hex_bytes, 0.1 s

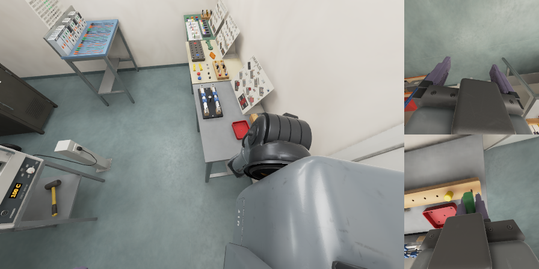R 455 780 413, 3 100 1, 14 0 -99, 20. L -469 703 -243, 0 100 0, 22 0 98, 94. Base. Head -77 60. Camera 1754, 0 87 50, 100 0 0

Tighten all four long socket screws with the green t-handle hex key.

7FD80280E800800800E16800800800800800800000800800800800800
